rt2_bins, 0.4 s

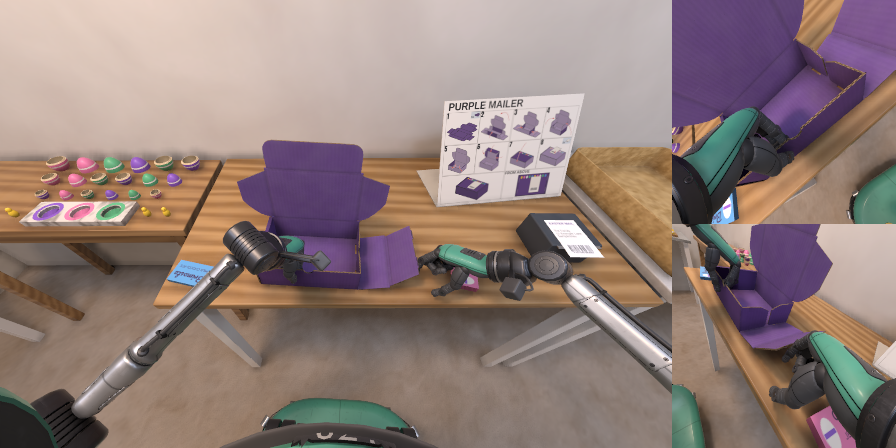R 406 -187 41, -10 40 -91, 78 61 18, 28, tips 15 18 125, 15 77 126, 6 43 74, -10 40 66, -22 39 60. L 401 117 49, -13 2 -99, -98 14 13, 0, tips 15 -36 124, 21 -49 125, 5 -48 123, -12 -45 120, -28 -83 110. Base. Head 3 43. Camera 121 5 549, 66 4 -75, 5 -100 0

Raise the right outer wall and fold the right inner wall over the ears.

0 132 163 151 119 99 130 182 128 128 128 128 128 128 128 128 128 128 128 128 128 128 128 126 128 123 128 118 127 255 128 128 128 128 128 128 128 128 128 128 128 128 128 128 128 128 128 128 128 128
